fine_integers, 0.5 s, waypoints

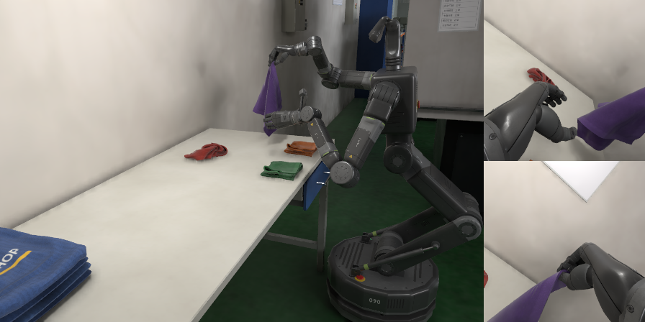R 596 -46 1196, 63 5 -77, 77 10 64, 0, tips 15 42 124, 22 52 126, 3 47 125, -13 47 122, -28 49 109. L 521 116 972, 54 -78 -31, -82 -57 0, 60, tips 15 -9 125, 21 -84 126, 4 -84 125, -13 -85 121, -28 -86 109. Base. Camera -92 1843 1405, 39 -86 -33, -91 -41 -3
59559,-4570,119646,17130,19344,6684,0,1547,4202,12407,2200,5233,12629,266,4712,12516,-1261,4656,12206,-2804,4930,10916,52090,11573,97155,19312,-10113,14044,5994,1510,-930,12452,2134,-8429,12574,386,-8418,12492,-1267,-8453,12123,-2793,-8627,10909,0,0,0

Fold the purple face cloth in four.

59177,-4736,119555,18787,18352,3048,25,2076,8099,10049,1796,2491,11185,569,3549,11808,-1261,4650,12206,-2791,4954,10915,52085,11638,97155,19308,-10111,14045,6000,1516,-899,12409,2138,-8424,12577,388,-8468,12475,-1263,-8458,12119,-2811,-8592,10936,-17,-5,2
